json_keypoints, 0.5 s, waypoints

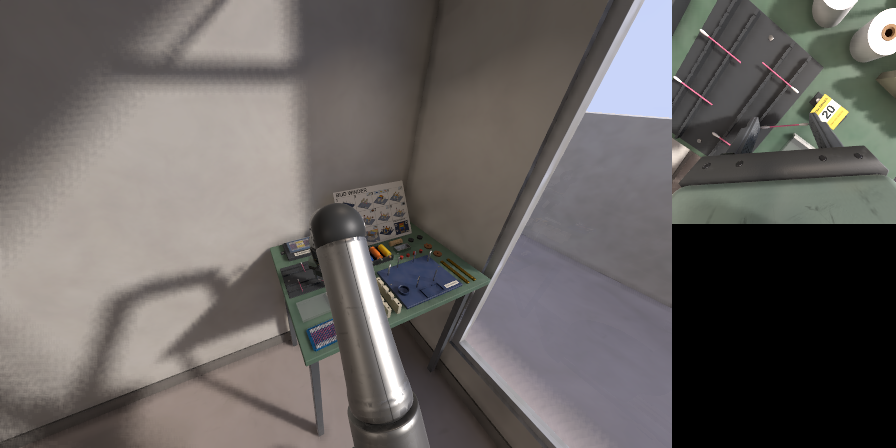R 626 -122 50, 14 -14 -98, -72 -69 0, 71. Base. Camera 14 113 719, 77 -35 -53, -41 -91 0
{"arm": {"points": [608.7, -104.5, 167.0, 659.0, -90.4, 49.7, 592.8, -153.2, 49.3]}, "base": [0.0, 0.0, 0.000]}

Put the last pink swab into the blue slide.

{"arm": {"points": [480.4, -109.5, 169.2, 525.5, -105.8, 49.4, 437.6, -122.5, 49.2]}}
